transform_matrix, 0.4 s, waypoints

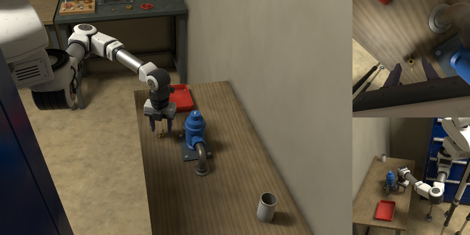R 573 -28 839, 0 0 -100, 71 -71 0, 54. Base. Camera 146 -868 1662, 39 67 -63, 86 -52 -1
matrix: 0.705 0.709 0.001 0.573 0.709 -0.705 0.002 -0.028 0.002 -0.001 -1.000 0.839; gripper: 0.054
base: 0.000 0.000 0.000

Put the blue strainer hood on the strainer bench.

matrix: 0.705 0.709 0.000 0.594 0.709 -0.705 0.002 -0.061 0.001 -0.001 -1.000 0.967
